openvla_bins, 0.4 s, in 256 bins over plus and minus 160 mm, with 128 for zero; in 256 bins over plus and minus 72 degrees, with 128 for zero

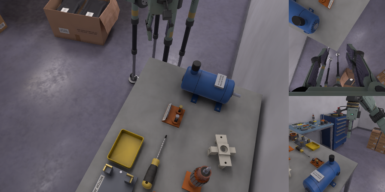R 50 -224 762, -4 53 85, -99 8 -10, 52. Camera 768, 4 -54 -84

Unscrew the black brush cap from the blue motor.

183 148 116 125 173 198 111
